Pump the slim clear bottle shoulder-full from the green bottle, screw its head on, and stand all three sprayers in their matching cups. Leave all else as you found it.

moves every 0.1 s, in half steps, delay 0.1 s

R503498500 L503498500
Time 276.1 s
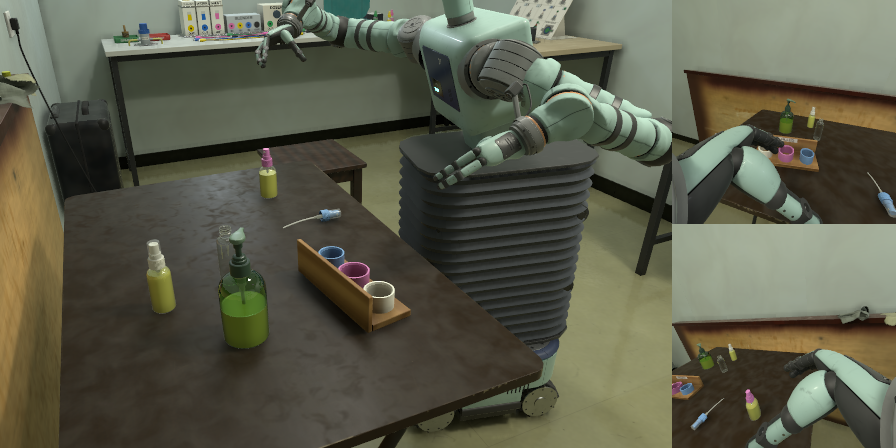C526 R467555588531561427408500460081t513490603i518589604m503590605e502552695 L548580465433563539553504585081t513510603i518411604m503411605e651580501

Lt506497501i500497499m500499500
Lt531478501i501492497m500492499
R501496502 Lt549452489i503479488m500481496
L501496502t544430472i504473481m500470487
Lt512423460i504476481m500470483
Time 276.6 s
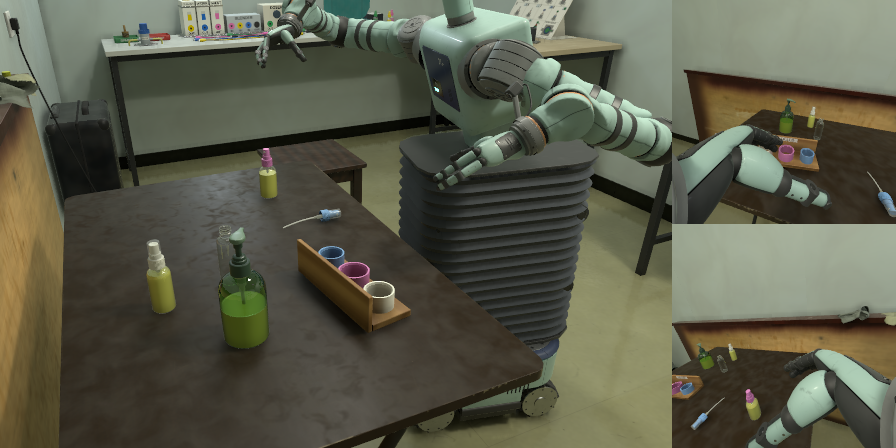C526 R467555588531561427408500460081t513490603i518589604m503590605e502552695 L548580465433563539553504585073t551483602i519399598m503398604e651580501

Lt489442466i502485486m500483489
Lt484469481i501497497m500492493
Lt490490495i499503503
Lt495505505i494523518m500520512
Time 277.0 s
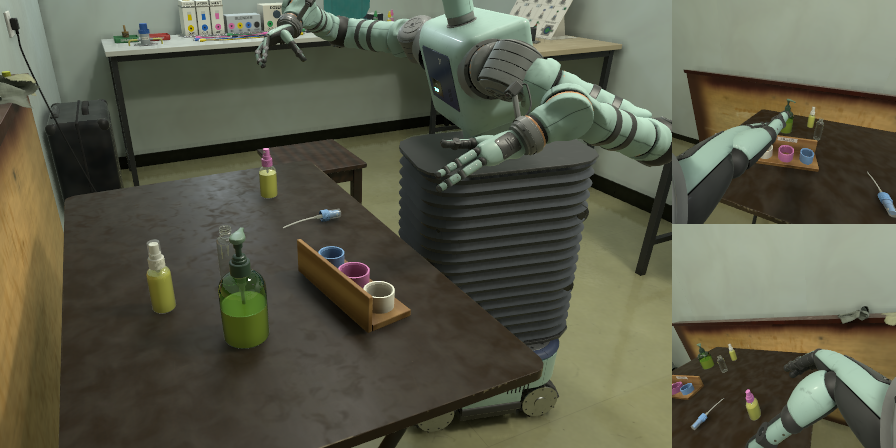C526 R467555588531561427408500460081t513490603i518589604m503590605e502552695 L548580465433563539553504585026t553417564i522381584m503375590e651580501

Lt492518510i492550524m500561513
Lt483530509i493568518m501584486
Lt473538500i497555507m502568462
Lt475532494m502533460
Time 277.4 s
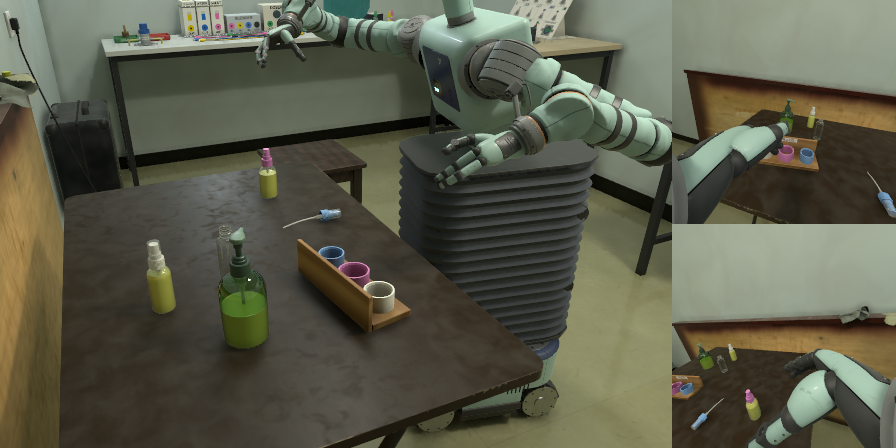C526 R467555588531561427408500460081t513490603i518589604m503590605e502552695 L548580465433563539553504585000t540435574i513435608m504446595e651580501

Lt483521496
Li500503499
Lt498503498i500503499
Lt498502498i500505499 B502502504
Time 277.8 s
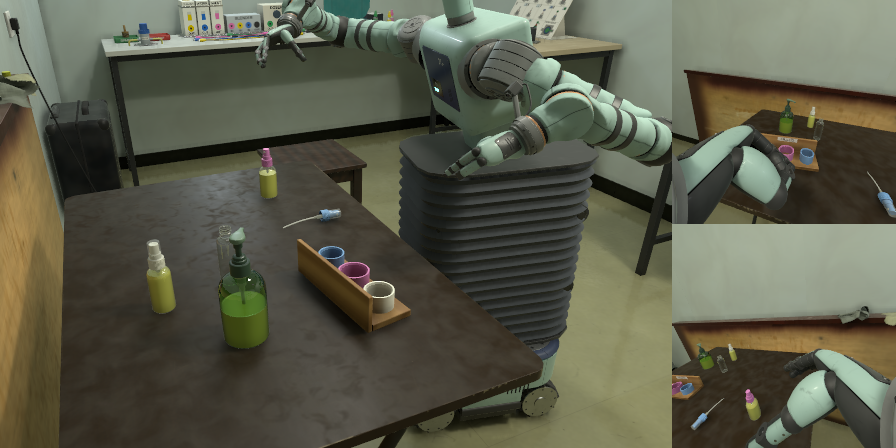C526 R467555588531561427408500460081t513490603i518589604m503590605e502552695 L548580465433563539553504585000t519461570i514455606m505463563e651580501

Lt499501499i500502499 B508509515
Lt499501499i500501500 B516518529
B523527542
Li500501500 B529534554
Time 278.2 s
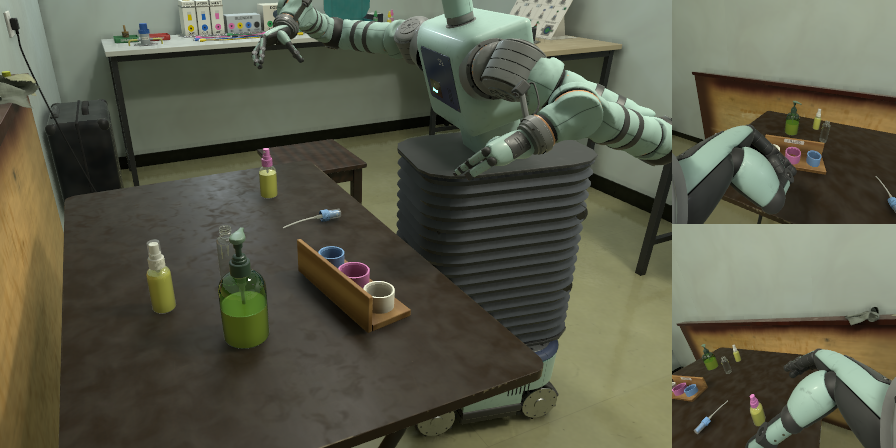C526 R464555575536561429411499455081t513490603i518589604m503590605e489552678 L552579457430563535548505588000t518463568i514459605m505463563e654580497

Li500501500 B533540563
B535544569
B536545571
B536545570
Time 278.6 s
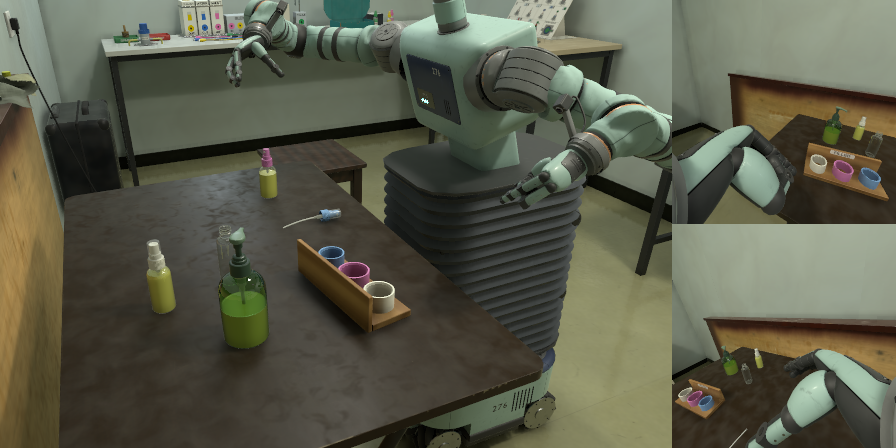C526 R459555527549561438422500438081t513490603i518589604m503590605e462552632 L568580429425563521530504595000t518463568i514460605m505463563e661580489

B535543567
B532538561
B527532551
B520524539
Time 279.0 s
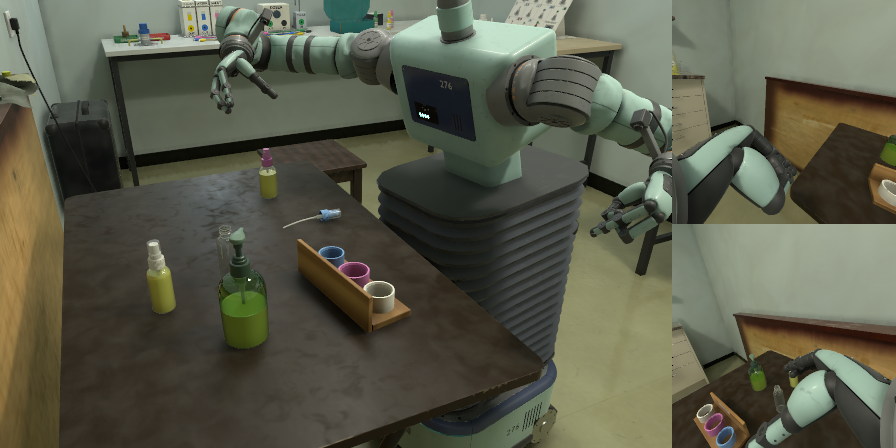C526 R464555479560561449435500424081t513490603i518589604m503590605e447552587 L590581405422563506510504599000t518463568i514460605m505463563e668580483

B513515525
B506506511
hold
hold
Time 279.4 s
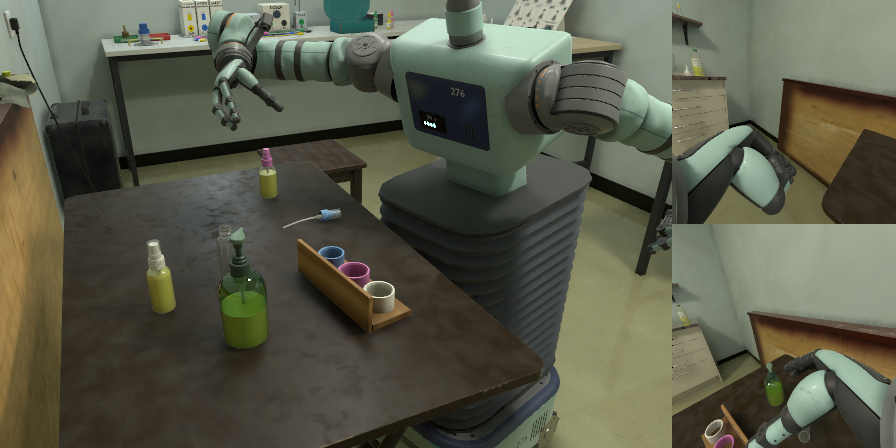C526 R468555465563561453440500420081t513490603i518589604m503590605e444552576 L599580399422562501504504600000t518463568i514460605m505463563e670579483

hold
hold
hold
hold
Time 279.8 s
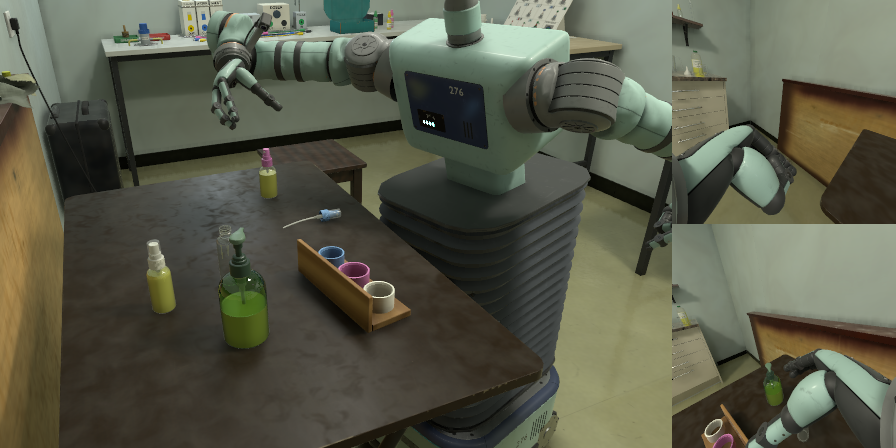C526 R467555466563561453440500420081t513490603i518589604m503590605e444552575 L598580399422563501504504600000t518463568i514460605m505463563e670580482

hold
R490510500496506501500t500502501i500498501m500498500
R477526494491514501500t500507501i500493501m500492500
R460544489485520503500t500511501i500489501m500488500
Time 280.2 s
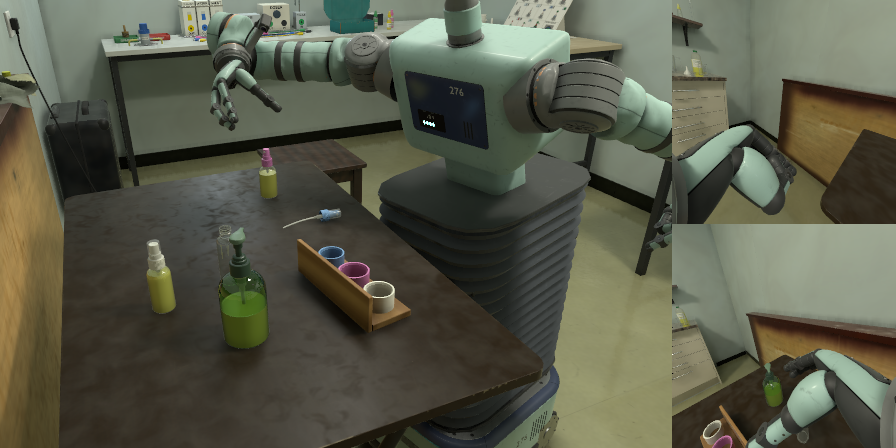C526 R466557465562560449438498422081t513491604i518588605m503589605e445554577 L598580399422563501504504600000t518463568i514460605m505463563e670580482

R448562485481522501500t500507500i500490500m500489500
R442576484480518497500t500505500i500496500m500495500
R441582485483514490500t500501500m500499500
R443588489486506483500t500511501i500494501m500496500
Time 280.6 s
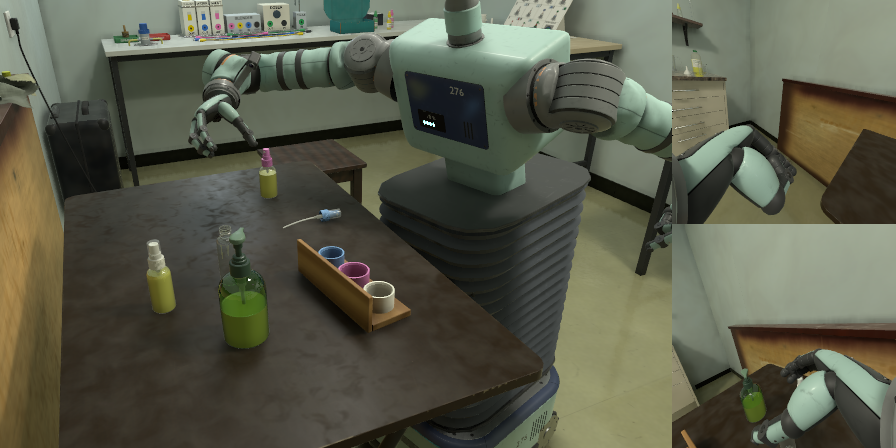C526 R454571461554551434427489432065t513500604i518578605m503578605e447567579 L598580399422563501504504600000t518463568i514460605m505463563e670580482

R449590490489498478500t500503500i500498500m500498500
R459586487493494476500t500510500i500495500m500497500
R475578486497492478500t500497499i500502499m500501500
R499558484498494487500t500497500
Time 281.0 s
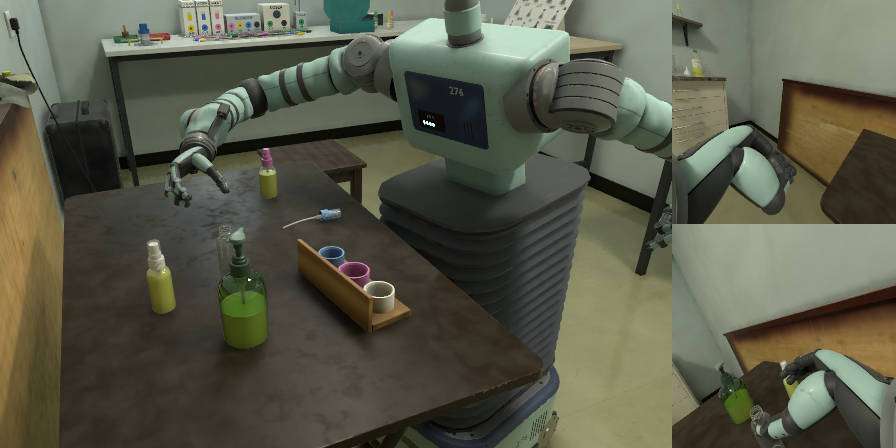C526 R444591458563537432428498431055t513507605i518574606m503575605e450581574 L598580399422563501504504600000t518463568i514460605m505463563e670580482

R513538484m500501500
R511516492i500501500
hold
hold
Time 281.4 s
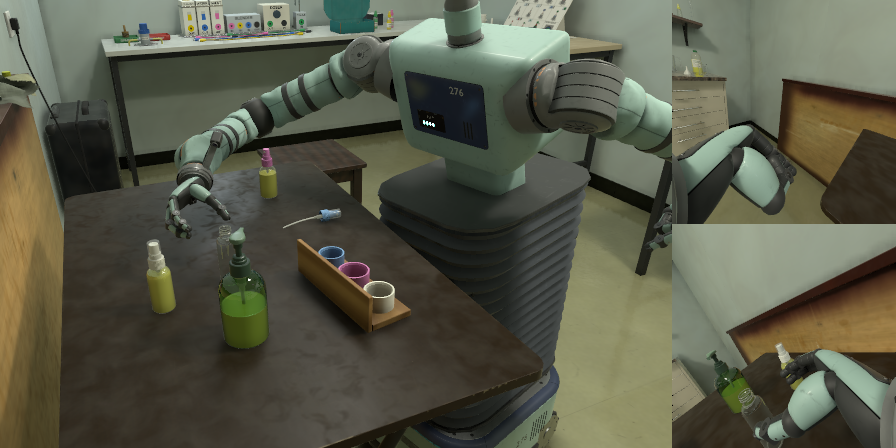C526 R445598455566534433429500430061t513503605i518576605m503576605e452585572 L598580399422563501504504600000t518463568i514460605m505463563e670580482

hold
hold
R503496500
R503494500
hold
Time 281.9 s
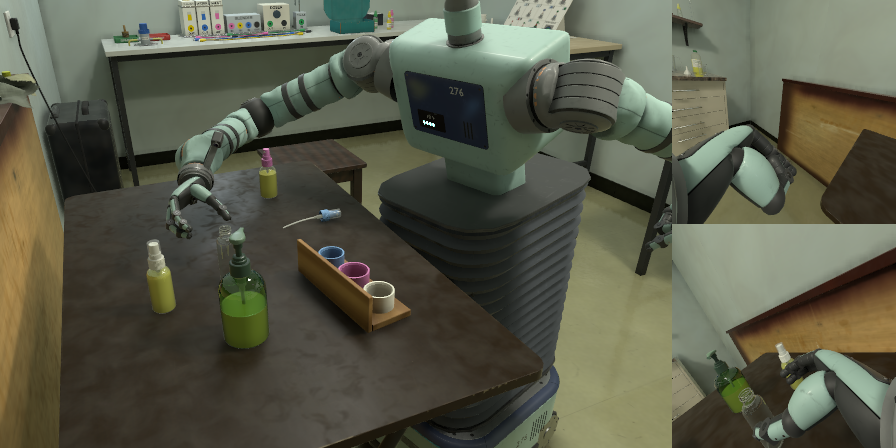C526 R445598455566534433429500430061t513503605i518576605m503576605e451585572 L598580399422563501504504600000t518463568i514460605m505463563e670580482

hold
hold
R509506496t500504500i500495500m500495500
R516516489
R521520481i500495500m500495500
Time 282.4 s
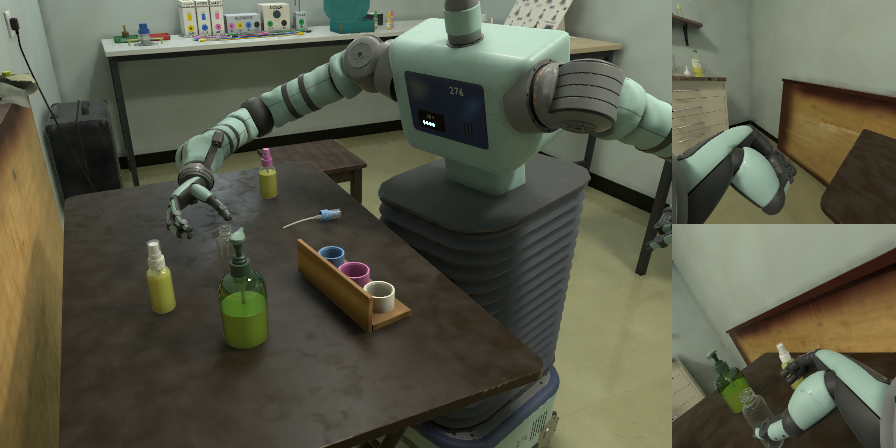C526 R446599454566534433429500430060t513503605i518575605m503575605e452586572 L598580399422563501504504600000t518463568i514460605m505463563e670580482

R524522478t500504500
R527520476t500506500i500495500m500498500
R526516477t500501500i500498500m500498500
R519510482t500503500i500495500m500495500
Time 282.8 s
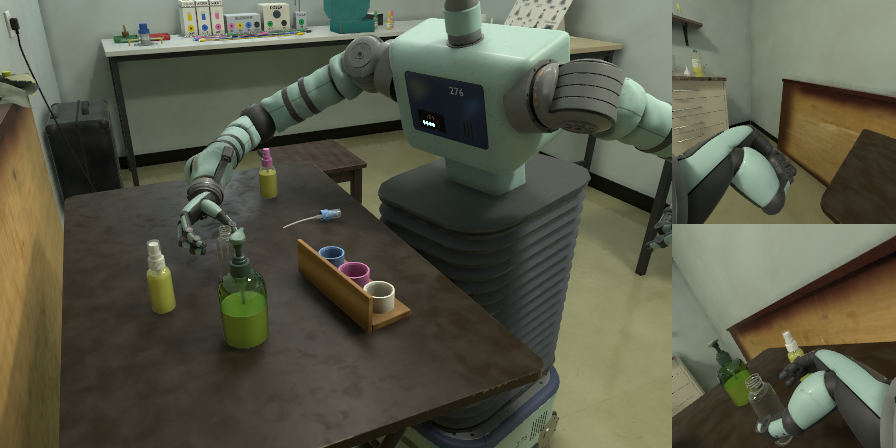C526 R451605449566534433429500430048t513509605i518569605m504570605e452589566 L598580399422563501504504600000t518463568i514460605m505463563e670580482

R514504488t500504500i500495500m500495500
Rt500504500i500495500m500495500
Rt500504500i500495500m500495500
Rt500504500i500495500m500495500
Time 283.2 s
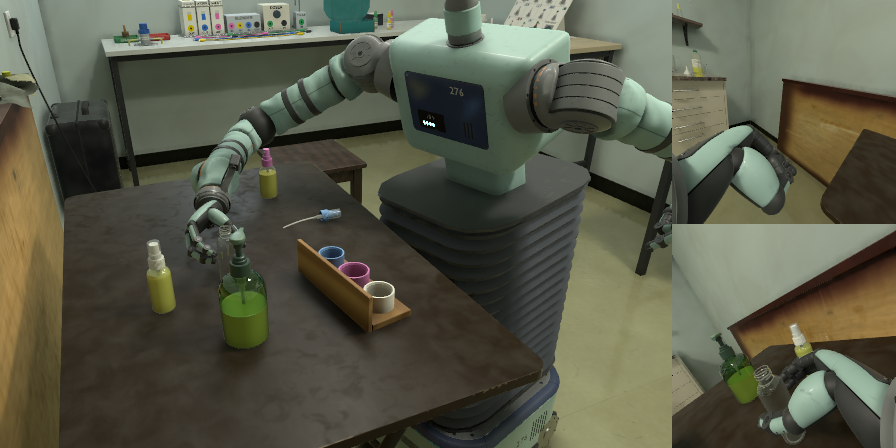C526 R454606446566534433429500430039t513512605i518564605m504565605e452589565 L598580399422563501504504600000t518463568i514460605m505463563e670580482

Rt500504500i500495500m500495500
Rt500505500i500495500m500495500
Rt500505500i500495500m500495500
Rt500501500i500499500m500495500
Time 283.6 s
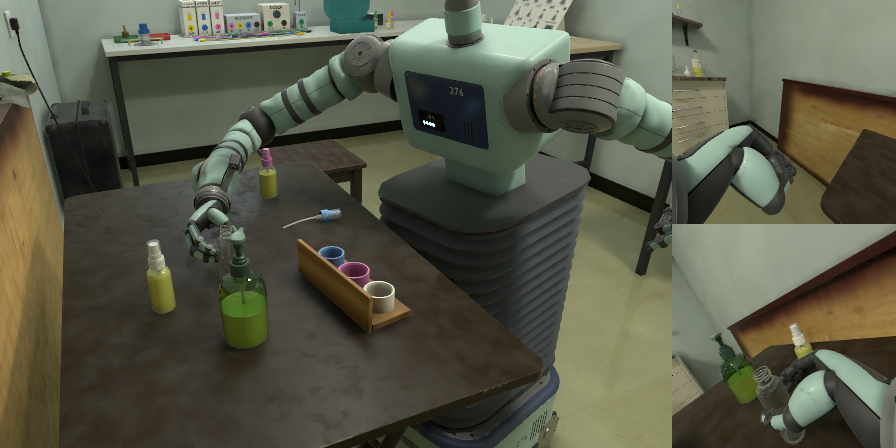C526 R454606446566534433429500430030t513516605i518559605m504559605e452589565 L598580399422563501504504600000t518463568i514460605m505463563e670580482

R503498500t500505499i500497499m500498499
Rt501516496i500491497m500496498
Rt502526492i499485495m500493497
R501496502t502528491i499483495m500492497
